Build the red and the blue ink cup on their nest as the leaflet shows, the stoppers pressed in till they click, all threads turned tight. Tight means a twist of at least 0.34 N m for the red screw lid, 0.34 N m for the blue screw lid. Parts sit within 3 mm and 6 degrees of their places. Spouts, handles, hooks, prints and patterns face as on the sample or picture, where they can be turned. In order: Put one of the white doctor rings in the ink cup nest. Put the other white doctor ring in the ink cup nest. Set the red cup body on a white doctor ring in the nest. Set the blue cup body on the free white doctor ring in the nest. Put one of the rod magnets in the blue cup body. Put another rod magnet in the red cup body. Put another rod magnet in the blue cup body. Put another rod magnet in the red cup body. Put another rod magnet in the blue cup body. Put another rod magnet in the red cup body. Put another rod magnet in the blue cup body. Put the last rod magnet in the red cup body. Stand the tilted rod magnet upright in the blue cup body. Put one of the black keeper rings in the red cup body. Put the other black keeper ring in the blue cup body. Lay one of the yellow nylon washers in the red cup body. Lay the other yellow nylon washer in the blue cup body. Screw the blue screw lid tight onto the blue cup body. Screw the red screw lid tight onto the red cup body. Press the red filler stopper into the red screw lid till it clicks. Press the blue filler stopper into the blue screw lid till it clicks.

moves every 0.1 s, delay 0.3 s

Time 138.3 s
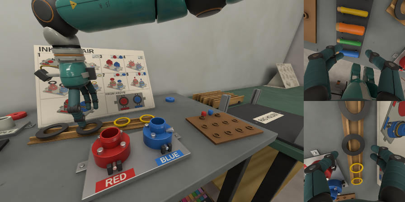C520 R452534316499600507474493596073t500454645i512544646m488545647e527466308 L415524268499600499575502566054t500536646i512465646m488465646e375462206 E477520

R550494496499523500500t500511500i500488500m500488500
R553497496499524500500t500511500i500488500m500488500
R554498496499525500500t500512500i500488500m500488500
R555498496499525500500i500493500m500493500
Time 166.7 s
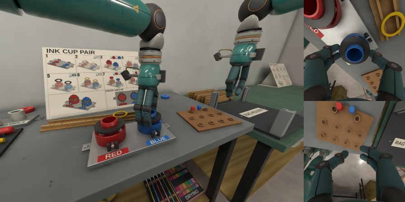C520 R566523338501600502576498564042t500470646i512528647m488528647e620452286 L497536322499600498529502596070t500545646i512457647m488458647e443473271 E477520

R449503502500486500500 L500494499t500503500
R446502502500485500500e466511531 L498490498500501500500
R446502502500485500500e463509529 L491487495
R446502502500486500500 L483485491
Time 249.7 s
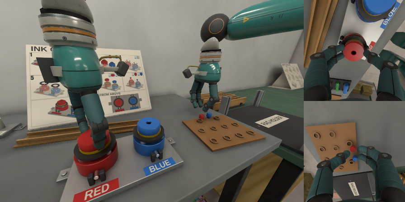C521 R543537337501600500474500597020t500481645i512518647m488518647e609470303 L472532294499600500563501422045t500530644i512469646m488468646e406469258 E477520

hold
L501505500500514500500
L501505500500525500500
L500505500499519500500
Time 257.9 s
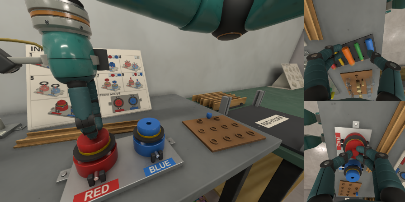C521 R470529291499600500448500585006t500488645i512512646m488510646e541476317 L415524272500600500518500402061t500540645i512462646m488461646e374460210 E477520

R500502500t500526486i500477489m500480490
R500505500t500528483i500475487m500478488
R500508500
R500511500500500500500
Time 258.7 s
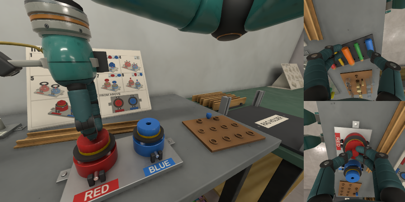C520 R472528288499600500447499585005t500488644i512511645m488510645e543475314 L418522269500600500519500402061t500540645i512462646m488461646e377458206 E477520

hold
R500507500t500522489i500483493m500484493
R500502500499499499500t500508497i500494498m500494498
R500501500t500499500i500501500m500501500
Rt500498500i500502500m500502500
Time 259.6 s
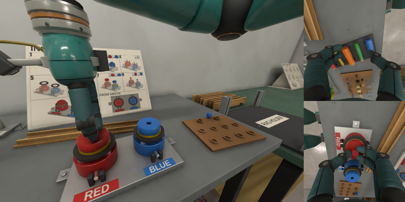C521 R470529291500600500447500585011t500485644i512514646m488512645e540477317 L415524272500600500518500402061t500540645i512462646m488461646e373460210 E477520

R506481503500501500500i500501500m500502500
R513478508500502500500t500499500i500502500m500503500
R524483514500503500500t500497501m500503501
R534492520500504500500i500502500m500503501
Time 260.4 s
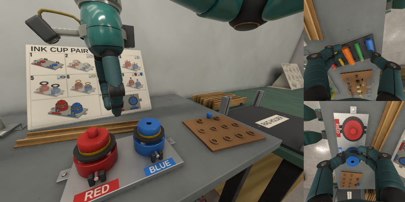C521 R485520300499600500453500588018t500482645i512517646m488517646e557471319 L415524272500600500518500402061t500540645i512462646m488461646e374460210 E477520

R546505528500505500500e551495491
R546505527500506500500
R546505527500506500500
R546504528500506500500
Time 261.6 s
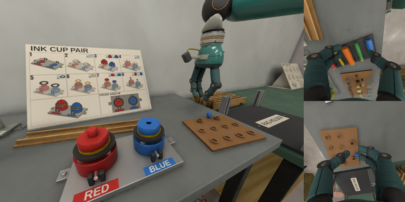C521 R544527337500600500477500597020t500481646i512518647m488518646e611466301 L415524272500600500518500402061t500540645i512462646m488461646e373460210 E477520

R506520504
R501513501
R499507500
hold
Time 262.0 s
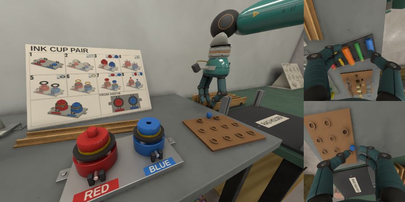C521 R551536342500600500480500598020t500481646i512518647m488518646e613468299 L415524272500600500518500402061t500540645i512462646m488461646e373460210 E477520

hold
hold
R502502496
R504505494
R504507494
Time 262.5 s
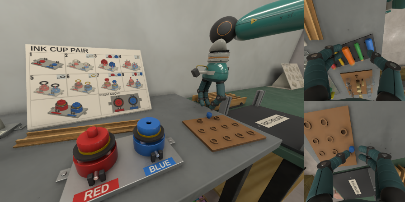C521 R551537342500600500480500598020t500481646i512518647m488518646e613468299 L415524272500600500518500402061t500540645i512462646m488461646e373460210 E477520

R503508495
R502509497
R501510500
R500510501
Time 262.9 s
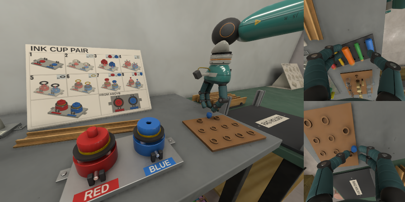C521 R552540340500600500480500598020t500481646i512518647m488518646e615468298 L415524272500600500518500402061t500540645i512462646m488461646e373460210 E477520

R500510500
hold
R500502500
hold
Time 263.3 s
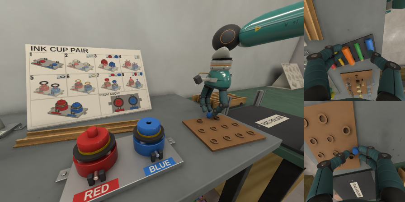C521 R553544339500600500480500598020t500481646i512518647m488518646e615470298 L415524272500600500518500402061t500540645i512462646m488461646e373460210 E477520

hold
Rt500505500i500495500m500497501
Ri500494500m500496501
Rt500505500i500494500m500495500
Rt500505500i500494500m500494500
Rt500501500i500494500m500494500
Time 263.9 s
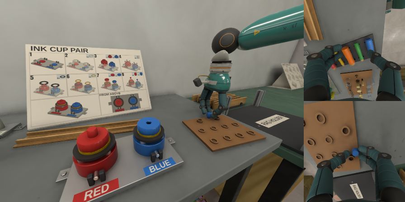C521 R553545339500600500480500598016t500483646i512516647m488517647e615470298 L415524272500600500518500402061t500540645i512462646m488461646e373460210 E477520

Rt500507497i500495498m500495498
Rt500519490i500486493m500486493
Rt500530482i500479488m500479488
Rt500531481i500477487m500477487
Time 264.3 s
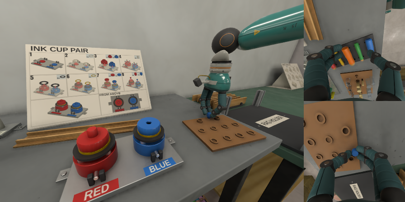C521 R553545339500600500480500598010t500485646i512511648m488513648e615470298 L415524272500600500518500402061t500540645i512462646m488461646e373460210 E477520

Ri500478488m500476487
Rt500528483
hold
hold
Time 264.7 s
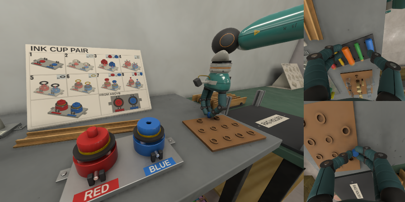C521 R553545339500600500480500598005t500489644i512509646m488512646e615470298 L415524272500600500518500402061t500540645i512462646m488461646e373460210 E477520

R500493500
R499485500
R498474499e500486499
R495466496
R487466491
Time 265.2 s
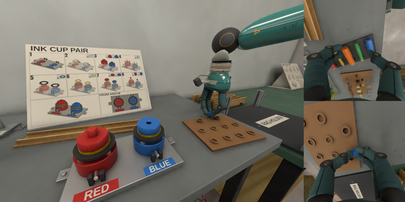C521 R553543339500600500480500598005t500489644i512509646m488512646e615469298 L415524272500600500518500402061t500540645i512462646m488461646e373460210 E477520

R477472486
R467483480
R459491474
R455496472500501499500
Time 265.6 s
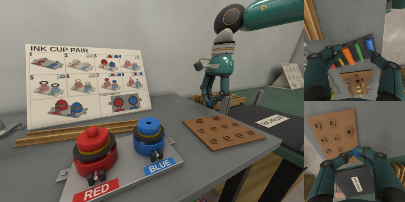C521 R549529336500600500480500598005t500489644i512509646m488512646e613464299 L415524272500600500518500402061t500540645i512462646m488461646e373460210 E477520

R453496472
R453497471e465506521
R454497471
R454496472
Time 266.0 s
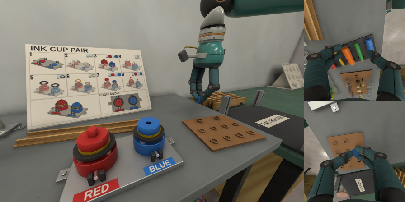C521 R531525325501600501480500598005t500489644i512509646m488512646e602468308 L415524272500600500518500402061t500540645i512462646m488461646e373460210 E477520

R455497472
R458497474
R463497477
R473498483
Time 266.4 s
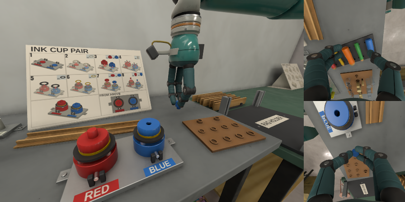C521 R511524312501600500481500598005t500489644i512509646m488512646e583471316 L415525272500600500518500402061t500540645i512462646m488461646e374460210 E477520

R483499490
R493500496
hold
R500500500
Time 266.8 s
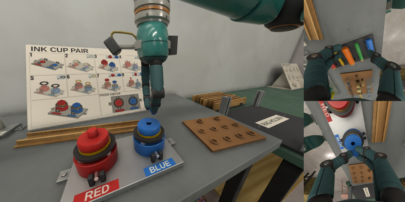C521 R497523303501600500481500598005t500489644i512509646m488512646e569472318 L415524272500600500518500402061t500540645i512462646m488461646e374460210 E477520

hold
R500501500
R501508499
R501515499t500527485m500475487
R501513500501499500500
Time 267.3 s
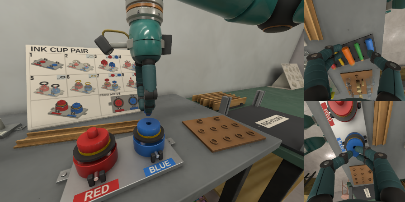C521 R495523302500600500481500598005t500489644i512509646m488512646e568472319 L415524272500600500518500402061t500540645i512462646m488461646e374460210 E477520

R500508500
R500506500
R500505500
R500503500
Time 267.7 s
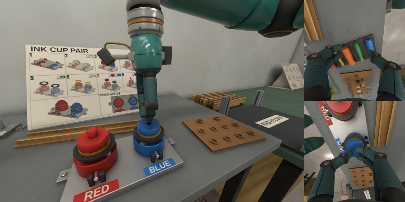C521 R496528302500600501480500598005t500489644i512509646m488512646e569475318 L415524272500600500518500402061t500540645i512462646m488461646e374460210 E477520

hold
hold
hold
R500504500
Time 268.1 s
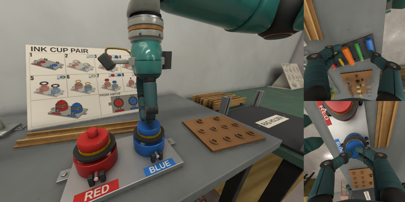C521 R496529302500600501480500598005t500489644i512509646m488512646e569476318 L415524272500600500518500402061t500540645i512462646m488461646e374460210 E477520

R500508500
R501511500
R501513500
R501513500t500528483m500477489
hold
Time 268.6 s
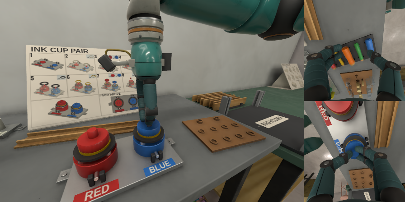C521 R496530302500600501480499598005t500488644i512509645m488512646e569476318 L415524272500600500518500402061t500540645i512462646m488461646e374460210 E477520

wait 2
R500506500t500522488i500483492m500482492
R500502500498499499500t500508497i500494498m500494498
R500501500t500499500i500501500m500501500
Rt500498500i500502500m500502500
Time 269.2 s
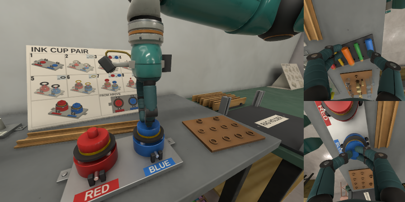C521 R496530302500600501480498598005t500489644i512509645m488512646e569477319 L415525272500600500518500402061t500540645i512462646m488461646e373460210 E477520

R500501500500500500500t500497500i500503500m500503500
Rt500497500i500504500m500504500
R500497500500501500500t500486501i500516501m500513501
R501492500t500479501i500528500m500524500
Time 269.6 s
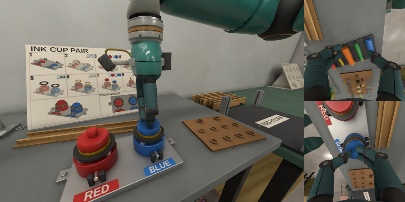C521 R496529302500600500479500598009t500486644i512511645m488514646e569476318 L415524272500600500518500402061t500540645i512462646m488461646e374460210 E477520

R505484501t500474501i500529501m500526501
R511478502t500482500i500519500m500518500
R519473504
R525471505
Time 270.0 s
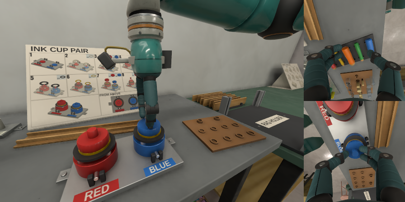C521 R496527302500600500480500598043t500470645i512530646m488530647e570474318 L415524272500600500518500402061t500540645i512462646m488461646e374460210 E477520

R527474506m500501500
R526480506499500500500e527484492
R519487504
R512492503
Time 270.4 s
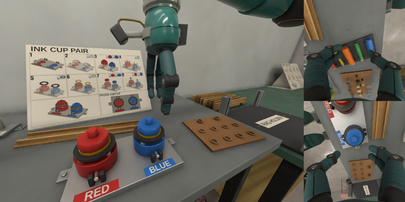C521 R505515304500600501480499598069t500456645i512543646m488543647e580467316 L415524272500600500518500402061t500540645i512462646m488461646e374460210 E477520

R506497501
hold
hold
hold
